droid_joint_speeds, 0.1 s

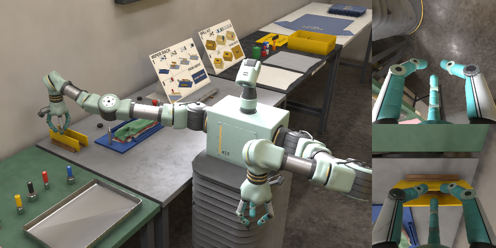R joints 95 55 55 32 66 136 166, 295 -799 912, 1 -2 -100, -50 -86 2, 28, tips 0 -22 146, 19 11 147, -19 11 147. L joints 112 48 -87 116 -112 126 117, 405 220 971, 0 0 -100, 0 100 0, 31, tips 0 23 147, 20 -12 147, -21 -12 146. Torso joints 218. Base. Camera 1319 591 1822, -73 -49 -48, -56 83 0

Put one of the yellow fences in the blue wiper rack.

[0.00, 0.00, 0.00, 0.00, 0.00, 0.00, 0.00, 0.80, 0.000, 0.000, 0.000, 0.000, 0.000, 0.000, 0.000, 0.000, 0.000, 0.00, 0.00, 0.00, 0.00, 0.00, 0.00, 0.00, 0.78, 0.000, 0.000, 0.000, 0.000, 0.000, 0.000, 0.000, 0.000, 0.000, 0.000, 0.000, 0.000, 0.00]
